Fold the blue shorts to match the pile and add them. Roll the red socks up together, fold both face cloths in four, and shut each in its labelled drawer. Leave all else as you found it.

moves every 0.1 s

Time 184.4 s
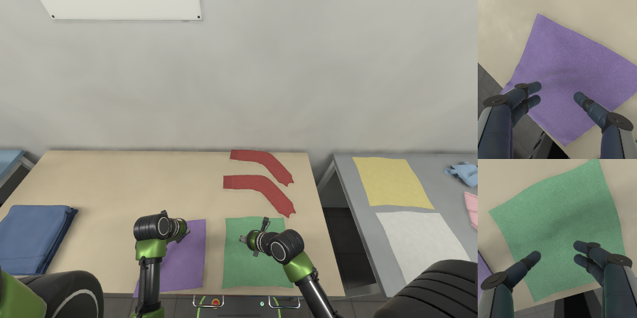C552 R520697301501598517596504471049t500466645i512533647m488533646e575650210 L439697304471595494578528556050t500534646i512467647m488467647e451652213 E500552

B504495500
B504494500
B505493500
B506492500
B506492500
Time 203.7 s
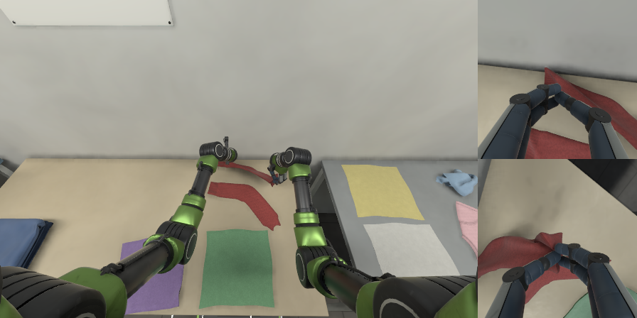C552 R546693373501600498559498420000t500496641i512505644m488507645e558651274 L486692404485583554599513506000t500505643i512496646m488497646e458644288 E500552

hold
Li500499500
hold
hold
Lt500500501i500501500
hold
hold
Lm500501499
hold
Li500501500
Li500502500
hold
Li500502499
Lt500499500
hold
hold
Rm500481490
hold
hold
Li500502500
hold
Li500503499
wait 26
R494497494 L496499499t500502500i500499499m500499500
R488494489 L492499499t500513502i500488501m500487501
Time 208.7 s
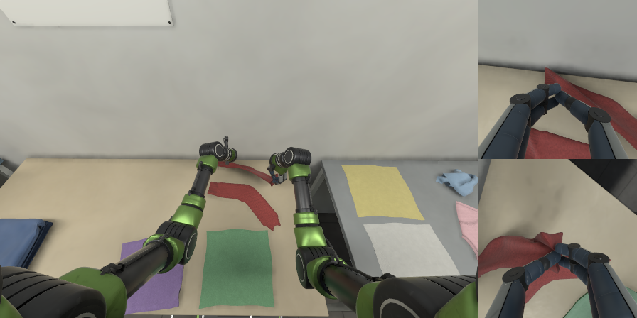C552 R545692372501600498559498420000t500496641i512505644m488507645e558652274 L486692404485583554599513506000t500506644i512496646m488496646e458644288 E500552

R483492485501500500500 L488499499t500524502i500480501m500475501
R482491484 L487499498t500526501i500477501m500477501
R481491484 L487499499i500480500m500481500
R481491484 L487499499i500487499
R482491484500501501500 L487499499
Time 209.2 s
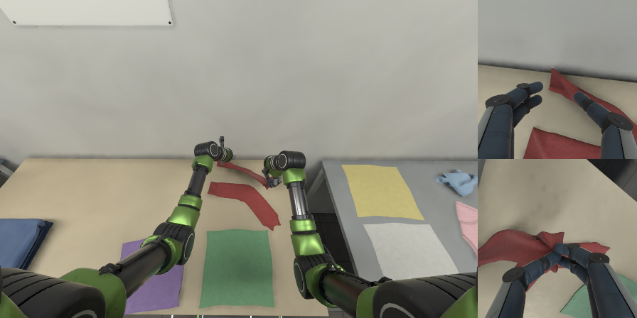C552 R539689367501600499559499420000t500496641i512505644m488507645e556653269 L482692405486583554599513506047t500534646i512470647m488469647e457645288 E500552

R481492484 L487500499
R481492484501500501500 L487499499
R480491485501499500500 L486499499
R479492485500498500500 L486499499t500499500
R479492485500498500500 L487499499
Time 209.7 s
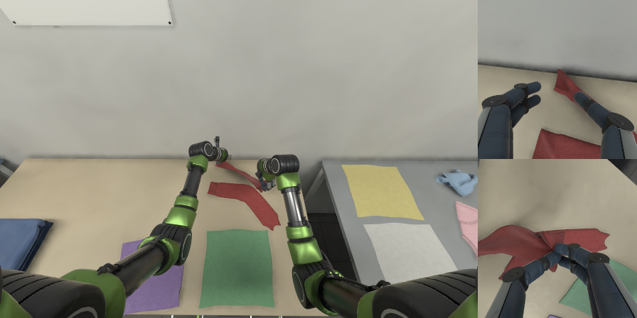C552 R530686361500600500560500420000t500496641i512505644m488507645e555654265 L476692405486583554599513506050t500534646i512467646m488467647e455645287 E500552

R479492485500498500500 L487499499
R479492485500498500500 L487499499
R479492485500498500500 L487499499
R479492485500498500500 L488499499
R479493486500498500500 L487499499
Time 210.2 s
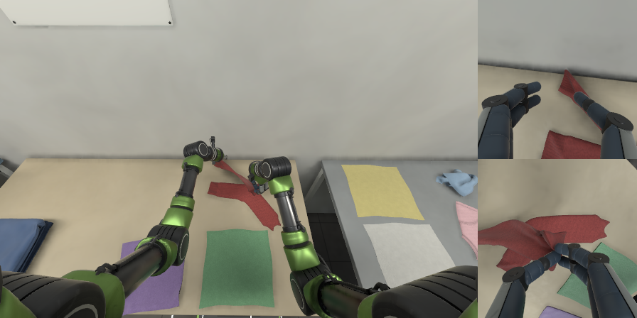C552 R522683355500600500562500422000t500496641i512505644m488507645e553655262 L471692405486583554599513506050t500534646i512467646m488467647e453646287 E500552

R478493488500498500500 L487499499
R477494489500498500500 L486499499
R476494489500497501500 L487499499
R477494489 L487499499
R477494489500498500500 L487499499
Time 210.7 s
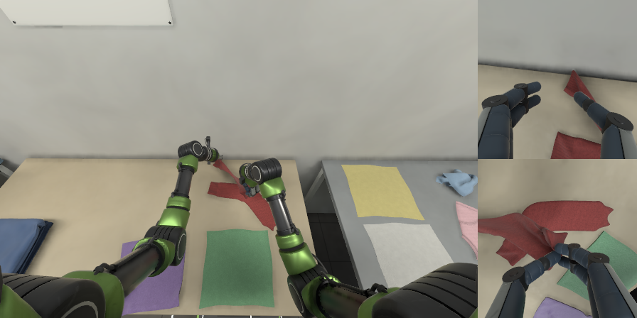C552 R514681351500600500564500424000t500496641i512505644m488507645e552655261 L466692405486583554599513506050t500534646i512467646m488467647e451646287 E500552

R477494489500498500500 L487499499
R478494489500498500500 L488499500
R484495492 L491499500
R491497495
L498499499
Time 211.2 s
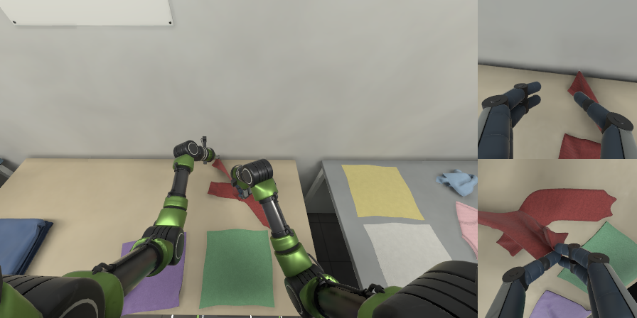C552 R506679348500600500566500425000t500496641i512505644m488507645e550655261 L462692405486583554599513506050t500534646i512467646m488467647e450646287 E500552

hold
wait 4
R501499498
R502498496
R503498495
R503497494
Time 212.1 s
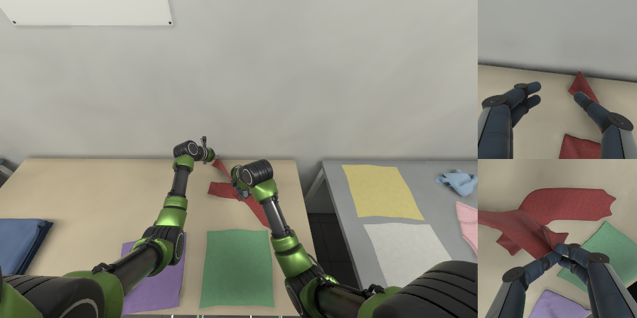C552 R506679347500600500566500425000t500496641i512505644m488507645e550655260 L462692405486583554599513506050t500534646i512467646m488467647e450646287 E500552

R503497494
R502497494
R502497494
R502497494
hold
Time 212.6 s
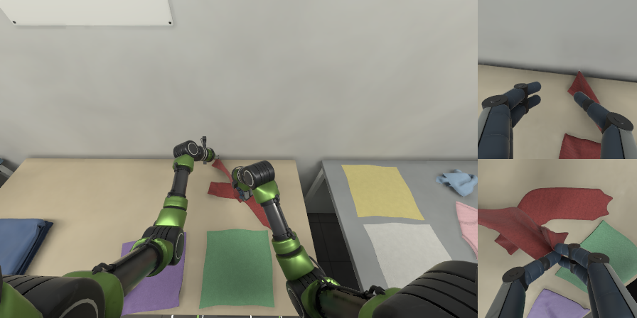C552 R507678345500600500566500425000t500496641i512505644m488507645e551655259 L462692405486583554599513506050t500534646i512467646m488467647e450646287 E500552

R502498497
hold
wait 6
R500499498
R501499497
R501498496
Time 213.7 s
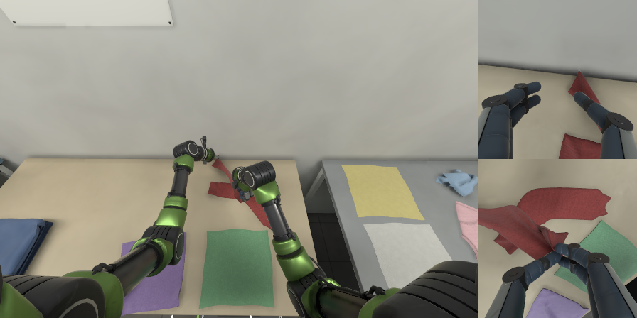C552 R507678345500600500566500425000t500496641i512505644m488507645e551655258 L462692405486583554599513506050t500534646i512467646m488467647e450646287 E500552

R502498495
R502497495
R502497494
R502497495
R502497495
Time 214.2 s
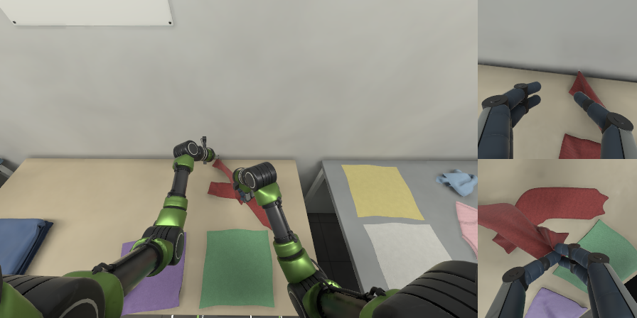C552 R508677343500600500566500425000t500496641i512505644m488507645e552656257 L462692405486583554599513506050t500534646i512467646m488467647e450646287 E500552

hold
R501498496
hold
hold
hold
